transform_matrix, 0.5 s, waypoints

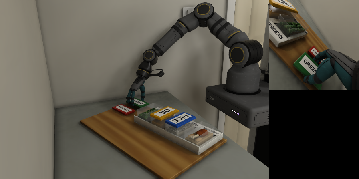R 481 -179 36, 0 0 -100, 90 43 0, 51, tips 13 8 104, 18 71 105, 3 71 105. Base. Camera 781 806 467, -27 -90 -34, -95 30 -5
matrix: -0.426 0.905 0.000 0.481 0.905 0.426 0.001 -0.179 0.001 0.000 -1.000 0.036; gripper: 0.051; thumb: 0.013 0.008 0.104; index: 0.018 0.071 0.105; middle: 0.003 0.071 0.105
base: 0.000 0.000 0.000

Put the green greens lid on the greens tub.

matrix: -0.884 0.467 0.000 0.479 0.467 0.884 -0.003 -0.111 -0.002 -0.003 -1.000 0.105; gripper: 0.036; thumb: 0.013 0.020 0.104; index: 0.018 0.064 0.105; middle: 0.003 0.067 0.105
